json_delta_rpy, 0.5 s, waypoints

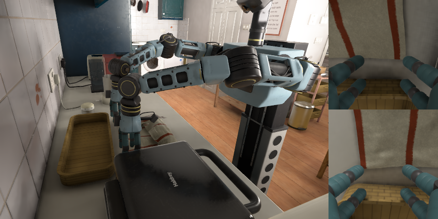R 628 -141 54, 9 0 -100, -3 100 0, 50, tips 18 -33 131, 19 33 131, -19 33 131, -19 -33 131. L 633 122 54, 9 0 -100, 4 100 1, 50, tips 18 33 131, 19 -33 131, -19 -33 131, -19 33 131. Base. Camera 729 670 442, -34 -85 -40, -93 36 3

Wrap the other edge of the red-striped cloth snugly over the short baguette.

{"right": {"position": {"x": 1.8, "y": 1.2, "z": -36.2}, "rotation": {"roll": 0.1, "pitch": -0.1, "yaw": 1.0}, "grip": 0.43, "thumb": {"thumb_x": 0.0, "thumb_y": 2.4, "thumb_z": 0.0}, "index": {"index_x": 0.0, "index_y": -2.3, "index_z": 0.0}, "middle": {"middle_x": 0.0, "middle_y": -2.3, "middle_z": 0.0}, "ring": {"ring_x": 0.0, "ring_y": 2.3, "ring_z": 0.0}}, "left": {"position": {"x": 0.2, "y": 0.2, "z": -35.8}, "rotation": {"roll": -0.1, "pitch": -0.4, "yaw": -0.9}, "grip": 0.43, "thumb": {"thumb_x": 0.0, "thumb_y": -2.4, "thumb_z": 0.0}, "index": {"index_x": 0.0, "index_y": 2.3, "index_z": 0.0}, "middle": {"middle_x": 0.0, "middle_y": 2.3, "middle_z": 0.0}, "ring": {"ring_x": 0.0, "ring_y": -2.3, "ring_z": 0.0}}}
